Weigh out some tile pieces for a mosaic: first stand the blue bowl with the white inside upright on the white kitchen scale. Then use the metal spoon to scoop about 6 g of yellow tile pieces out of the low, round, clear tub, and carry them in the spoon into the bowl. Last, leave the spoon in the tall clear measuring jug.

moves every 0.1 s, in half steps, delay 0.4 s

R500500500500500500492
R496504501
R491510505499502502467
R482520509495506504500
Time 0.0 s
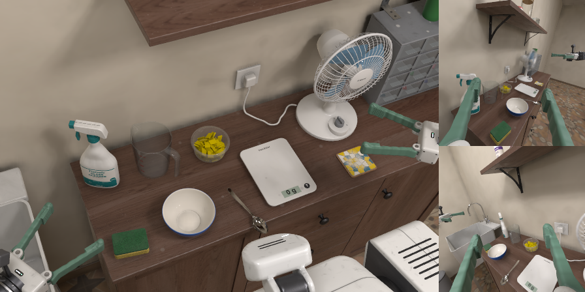C553 R602738450405507532532507594124e685775364 L440744382555507583583503444124e406793269

R471534515493510506460
R459546518492512507461
R448556521485516506467
R438564516478520502500
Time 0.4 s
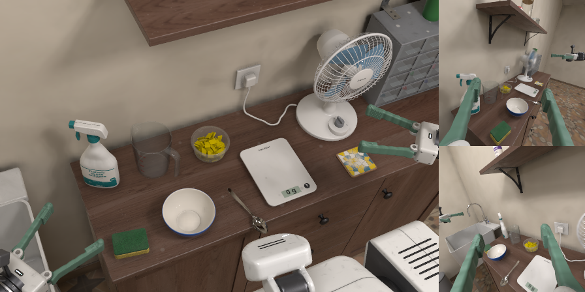C553 R600739450406506533533508594109e685776364 L440744382555507583583503444124e406793269

R431570505472522498500
R426572496466524491500
R423572491461524486500
R425566484458524485500e501478554
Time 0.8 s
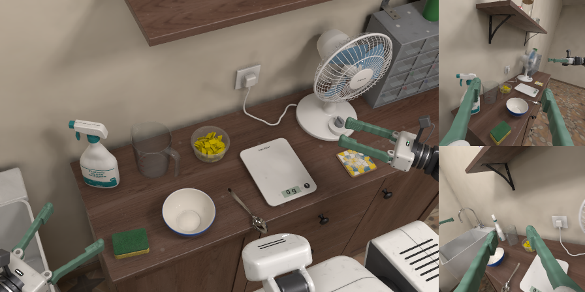C553 R590750455409506542542519589055e680784361 L440744382555507583583503444124e406793269

R430562481458522485500
R442554479463518486500
R460540483472514489500
R469528486479510492500
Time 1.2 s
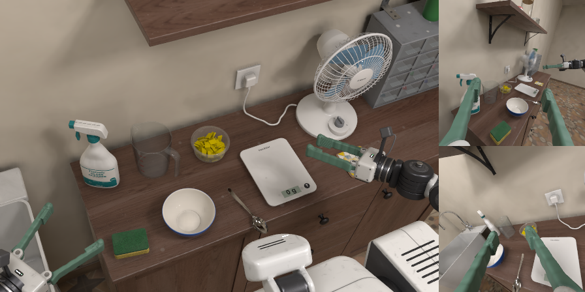C553 R574765454418524552558537573055e676787363 L440744381555507583583504444124e406793269

R473524485481508493500
R473524487481508493500
R473524487481510493500e468472570
R471524486481510493500e452486572
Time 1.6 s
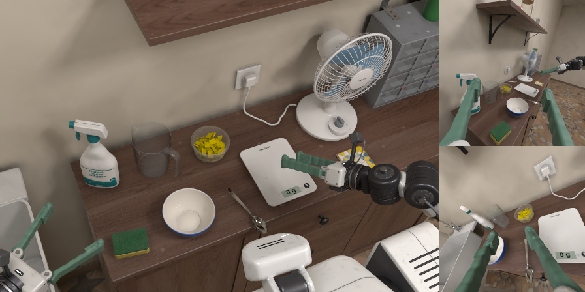C553 R562776450428544554570547554055e677778379 L440744382555507583583503444124e406793269

R471522486481508493500
R473522485481508493500
R473524485481510493500
R471522486482510495500e447470561
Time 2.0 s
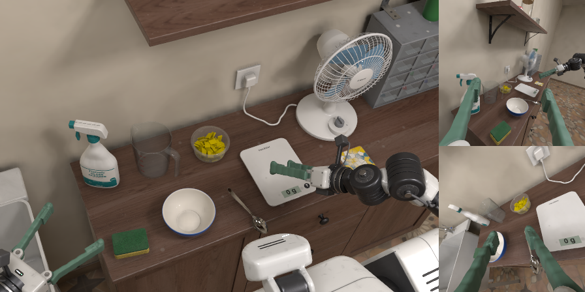C553 R556781447435554553576550542055e673770393 L440744382555507583583503444124e406793269

R473520487482510495500e462444557
R475520484482510495500e468434555
R475520484482510495500e465436552
R475520484484510494500e461440547
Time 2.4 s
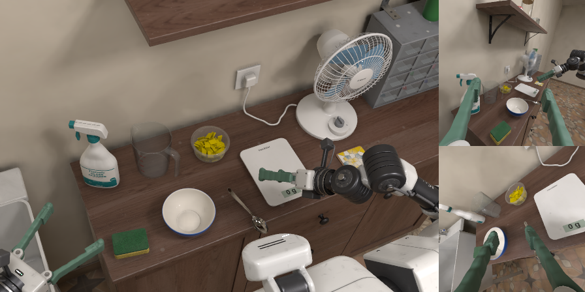C553 R550786444441564549580552530055e661768408 L440744382555507583583503444124e406793269

R472520483482510495500e455440544
R469524480480512495500e444440543
R466528476477514494500e433442542
R464528475477516494500e428448538
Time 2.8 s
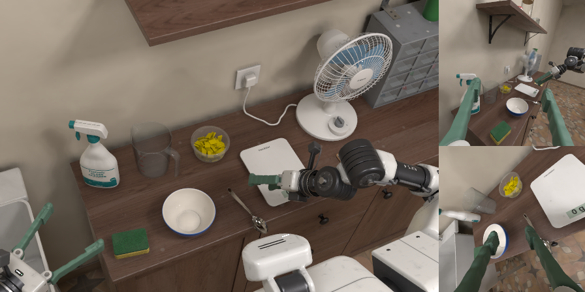C553 R544790441447572545584552516055e653755419 L440744382555507583583503444124e406793269

R454534470471520494500e414454535
R441542461464524492500e400450535
R436546458460528491500e393448527
R438544460462528490500e403456518
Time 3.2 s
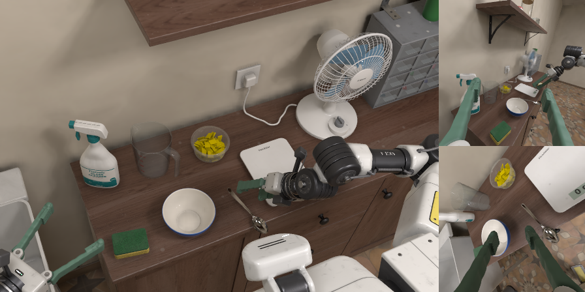C553 R537795436454580539587550500055e641742429 L440744382555507583583503444124e406793269

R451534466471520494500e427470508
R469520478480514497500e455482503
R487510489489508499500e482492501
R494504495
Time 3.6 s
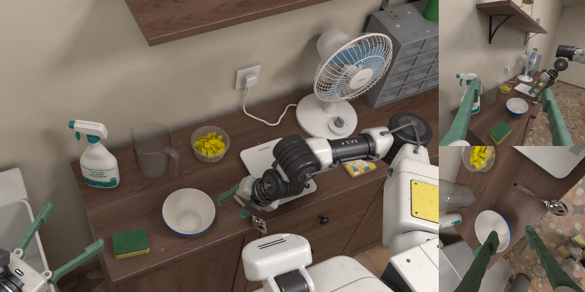C553 R525805428465591524586541471055e620732436 L440744382555507583583503444124e406793269

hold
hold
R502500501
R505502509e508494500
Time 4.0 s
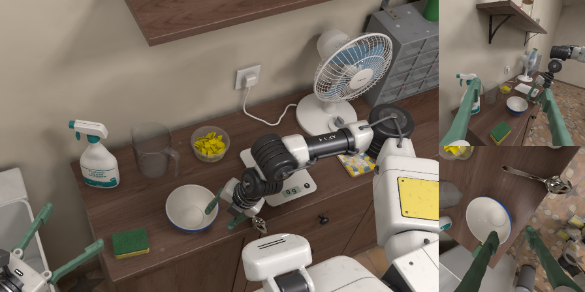C553 R519809424469594515584534458055e609727437 L440744382555507583583504444124e406793269

R510506520e516488499
R517510539e533486499
R523518552500498500494e541500497
R517534553e532516497
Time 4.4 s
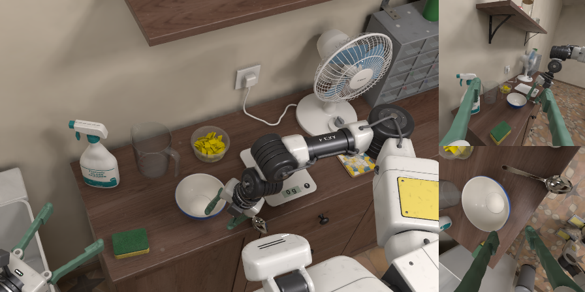C553 R519809425469594515584534458055e609727437 L440744382555507583583503444124e406793269

R506550544500500500489
R494554529
R485550515500500500500
R487536504
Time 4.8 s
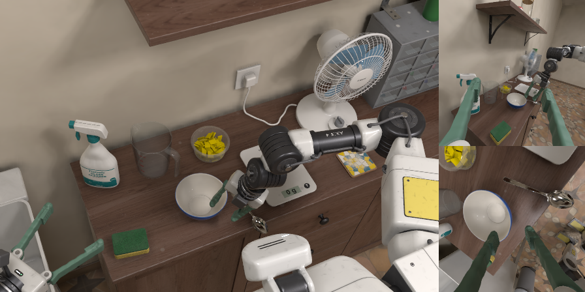C553 R523812433469594515585534459051e615725437 L440744381555507583583504444124e406793269

R492522502
R497510503
hold
hold
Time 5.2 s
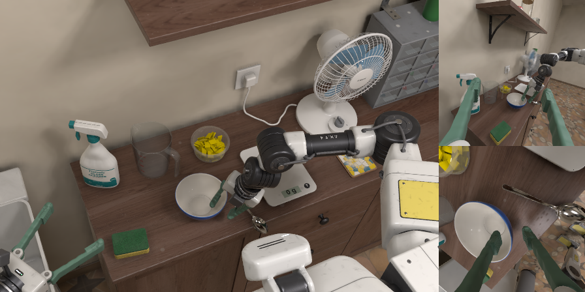C553 R521823439470594514585533459044e615732437 L440744382555507583583503444124e406793269

R499498498500500500460
R499500498500500500460
R500500500500500500460
hold
R500500500500500500464
hold
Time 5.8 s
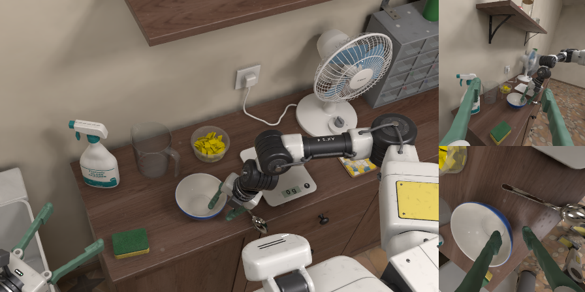C553 R520825439469594515585534459044e614734436 L440744382555507583583503444124e406793269

hold
hold
hold
hold
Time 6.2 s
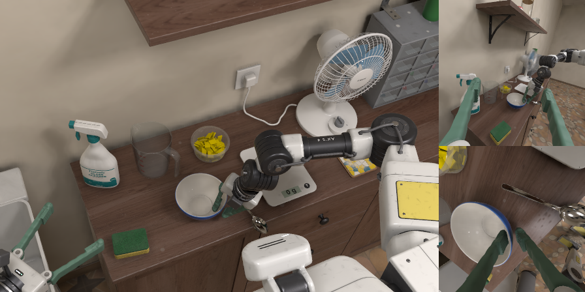C553 R520825439469594515585534459012e614734436 L440744382555507583583503444124e406793269

R502492499
R502480499
R502458501
R507444502499502498500
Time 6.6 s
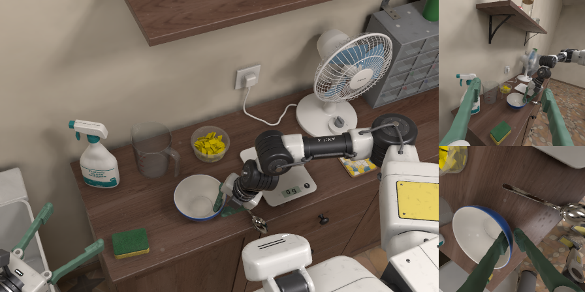C553 R520825439469594515584535459009e614734436 L440744382555507583583503444124e406793269

R526438518500510500500e525458499
R551444531501518502500e548462494
R573460543501524502500e572476490
R583478551501526502500e579488485
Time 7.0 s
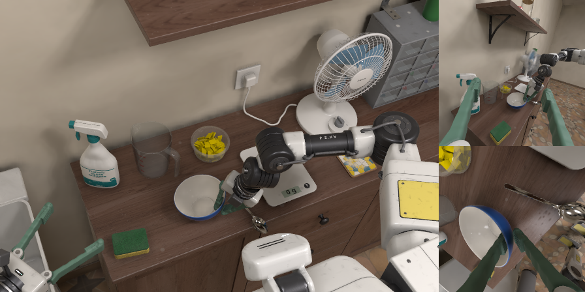C553 R521821439470594515585534459007e615732437 L440744382555507583583503444124e406793269

R589488556501526502500e580494481
R590492553500528500500e573496479
R588496554502528499500e564498477
R588502554502528499500e562502476
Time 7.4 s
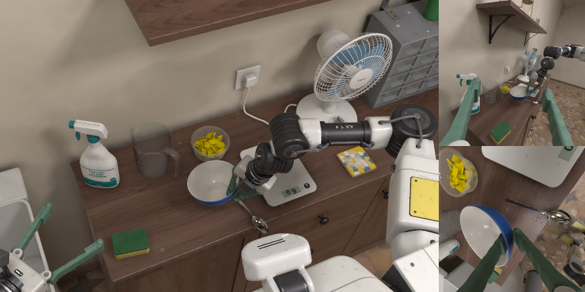C553 R531810445472594518579533449007e624725436 L440744382555507583583503444124e406793269

R590506551502528499500e566504475
R588510552502528501500e557506473
R575520545502524501500e547510476
R558530535502518501500
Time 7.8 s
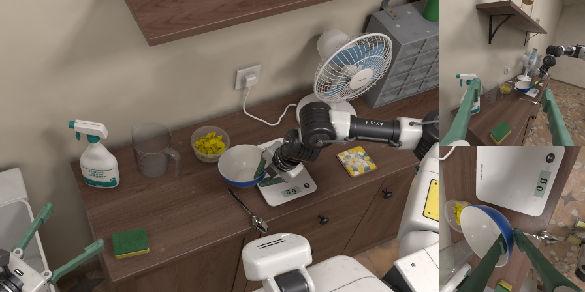C553 R550808457476594523567533434007e639724431 L440744382555507583583504444124e406793269

R534546515500510500500
R510538507
R500530500
R501524496499500498535
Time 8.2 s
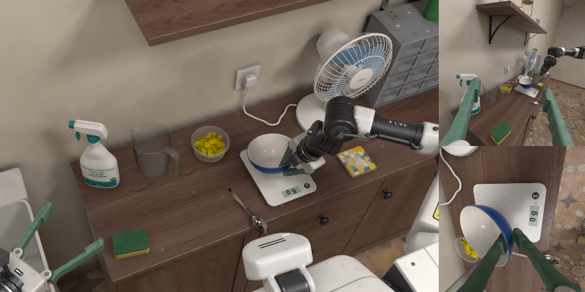C553 R569811468481594528552534422007e651725426 L440744382555507583583504444124e406793269

hold
R500510500
hold
hold
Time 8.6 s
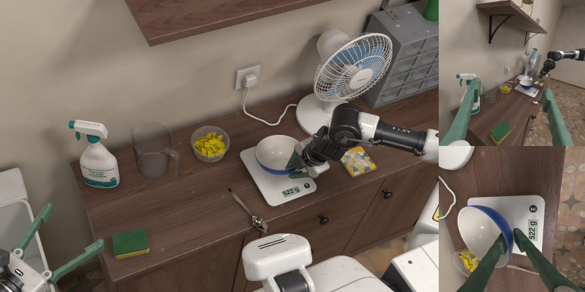C553 R573819470481594530548535420007e654729424 L440744381555507583583504444124e406793269

hold
hold
hold
R503490497
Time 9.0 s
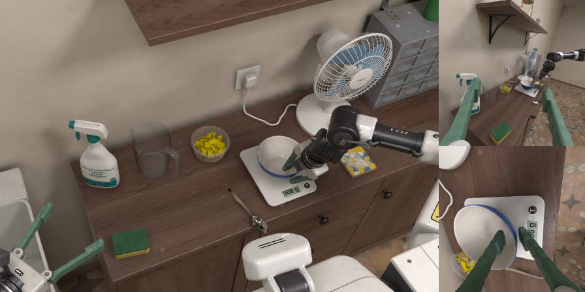C553 R573821470482594529548534419035e653730424 L440744382555507583583503444124e406793269

R506474492
R508452485
R508436479500502500491
R489430468496510499500e492454507
